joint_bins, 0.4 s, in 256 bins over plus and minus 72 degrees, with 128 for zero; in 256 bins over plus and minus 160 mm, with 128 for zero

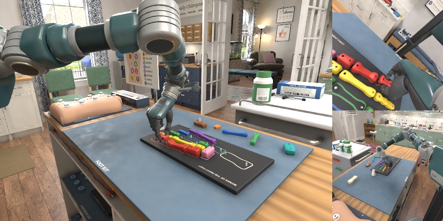R joints 53 105 -82 99 116 -93 -149, 196 -494 56, -1 0 -100, -74 67 1, 11, tips 16 28 124, 15 63 125, 7 45 63, -10 43 56, -22 42 51. Torso joints 722. Base. Camera -478 -523 362, 95 2 -30, 1 -100 -4

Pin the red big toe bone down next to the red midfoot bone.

128 127 127 128 127 129 127 0 128 128 128 128 128 128 128 128 128 128 128 128 128 128 128 128 128 128 128
